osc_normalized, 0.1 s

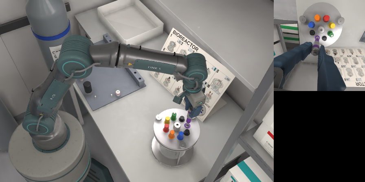R 372 -503 309, 8 -5 -99, 58 81 0, 23. Base. Camera -248 -668 1223, 50 34 -80, 56 -83 0

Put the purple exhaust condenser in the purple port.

[-0.002, -0.003, -0.035, 0.000, 0.000, 0.000, 0.74, 0.000, 0.000, 0.000]
